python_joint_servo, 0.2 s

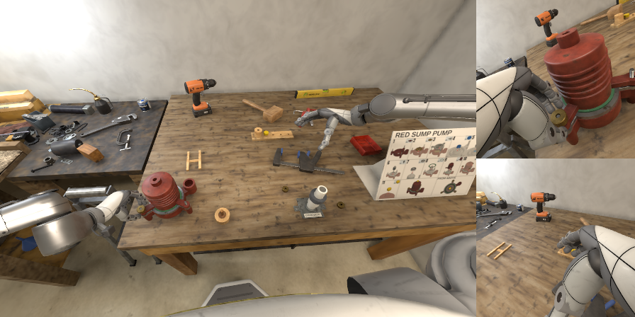R joints 70 94 -85 118 121 -19 18, 577 -331 264, -10 61 -79, 98 17 1, 104, tips 8 -18 128, 25 121 130, 6 121 130, -12 122 126. L joints 19 85 -49 128 -159 33 -101, 453 307 90, 14 -24 -96, -98 10 -17, 31, tips 15 -27 134, 26 -74 136, 7 -74 136, -11 -45 66. Torso joints 893. Base. Camera 132 -11 688, 65 -9 -76, -14 -99 0
right.servo_j([1.214, 1.644, -1.484, 2.054, 2.111, -0.330, 0.309])
right.gripper.move(0.104)
right.move_thumb(0.008, -0.018, 0.128)
right.move_index(0.025, 0.121, 0.130)
right.move_middle(0.006, 0.121, 0.130)
right.move_ring(-0.012, 0.122, 0.126)
left.servo_j([0.327, 1.487, -0.858, 2.237, -2.767, 0.573, -1.766])
left.gripper.move(0.031)
left.move_thumb(0.015, -0.027, 0.134)
left.move_index(0.026, -0.074, 0.136)
left.move_middle(0.007, -0.074, 0.136)
left.move_ring(-0.011, -0.045, 0.066)
torso.move(0.893)
base.move(0.000, 0.000, 0.000)

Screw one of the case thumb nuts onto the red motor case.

right.servo_j([1.214, 1.643, -1.484, 2.052, 2.111, -0.331, 0.309])
right.move_thumb(0.007, -0.019, 0.128)
right.move_middle(0.007, 0.121, 0.130)
left.servo_j([0.261, 1.367, -0.718, 2.312, -2.762, 0.996, -1.514])
left.move_ring(-0.011, -0.044, 0.070)
